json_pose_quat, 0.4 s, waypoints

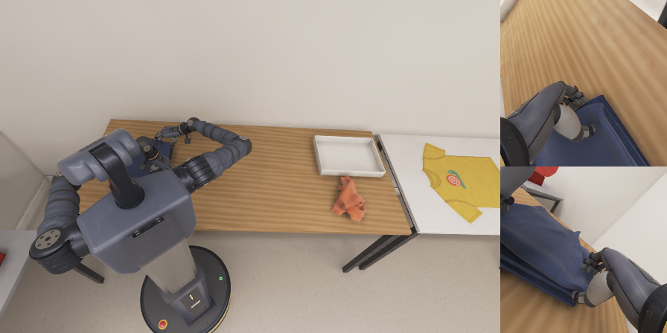R 551 -286 63, 23 29 -93, 53 76 37, 50, tips 15 14 125, 21 79 126, 4 80 125, -13 80 122, -28 82 109. L 385 -167 63, 23 29 -93, 53 76 37, 51, tips 15 -14 124, 21 -80 126, 4 -80 125, -13 -80 122, -27 -82 109. Base. Camera -426 -2 1152, 43 -42 -80, -63 -78 7
{"right": {"position": [0.551, -0.286, 0.063], "rotation": [0.068, 0.296, 0.936, 0.177], "gripper": 0.050, "thumb": [0.015, 0.014, 0.125], "index": [0.021, 0.079, 0.126], "middle": [0.004, 0.080, 0.125], "ring": [-0.013, 0.080, 0.122], "little": [-0.028, 0.082, 0.109]}, "left": {"position": [0.385, -0.167, 0.063], "rotation": [0.068, 0.297, 0.936, 0.178], "gripper": 0.051, "thumb": [0.015, -0.014, 0.124], "index": [0.021, -0.080, 0.126], "middle": [0.004, -0.080, 0.125], "ring": [-0.013, -0.080, 0.122], "little": [-0.027, -0.082, 0.109]}, "base": [0.000, 0.000, 0.000]}

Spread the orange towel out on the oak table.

{"right": {"position": [0.478, -0.342, 0.164], "rotation": [0.023, 0.305, 0.950, 0.064]}, "left": {"position": [0.360, -0.168, 0.165], "rotation": [0.026, 0.292, 0.954, 0.064]}}
